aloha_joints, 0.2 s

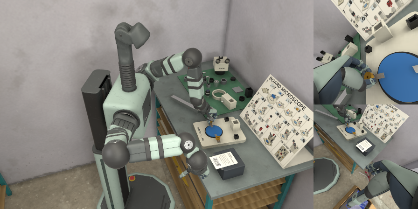R joints 162 56 27 106 63 -49 -74, 378 -307 254, -48 5 -88, 71 60 -35, 81, tips 13 -10 103, 18 89 104, 3 90 105, -11 90 102. L joints 129 -9 13 125 39 10 71, 430 240 42, -1 0 -100, -59 -81 1, 16, tips 15 -24 104, 19 -51 105, 5 -53 104, -9 -37 47. Torso joints 705. Base. Camera 432 -1028 1209, -19 75 -64, 98 21 -4
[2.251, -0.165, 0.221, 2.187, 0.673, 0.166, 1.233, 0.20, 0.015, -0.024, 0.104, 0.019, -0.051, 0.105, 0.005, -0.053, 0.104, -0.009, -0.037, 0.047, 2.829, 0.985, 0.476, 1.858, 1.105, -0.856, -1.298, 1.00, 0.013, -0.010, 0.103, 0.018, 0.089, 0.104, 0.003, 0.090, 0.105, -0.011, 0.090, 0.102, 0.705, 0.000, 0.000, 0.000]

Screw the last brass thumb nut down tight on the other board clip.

[2.273, -0.074, 0.113, 2.292, 0.465, 0.515, 0.770, 0.01, 0.014, -0.047, 0.095, 0.018, -0.044, 0.102, 0.005, -0.043, 0.100, -0.009, -0.037, 0.047, 2.825, 0.982, 0.478, 1.856, 1.103, -0.856, -1.297, 1.00, 0.013, -0.010, 0.103, 0.018, 0.089, 0.104, 0.003, 0.089, 0.105, -0.011, 0.090, 0.102, 0.705, 0.000, 0.000, 0.000]
